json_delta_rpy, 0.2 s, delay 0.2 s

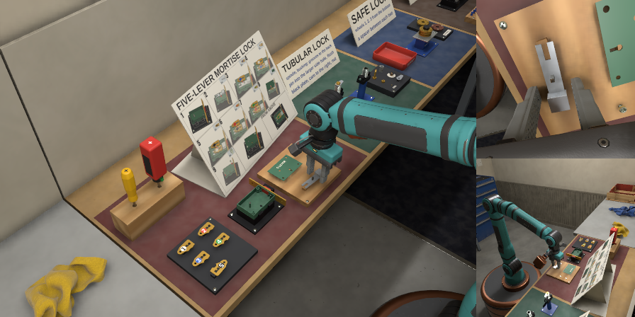R 557 -61 40, 0 1 -100, 99 -16 0, 36. Base. Camera 143 779 1014, 45 -55 -70, -79 -62 -3

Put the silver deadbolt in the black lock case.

{"arm": {"position": {"x": -0.2, "y": -0.1, "z": 2.4}, "grip": 0.12}}
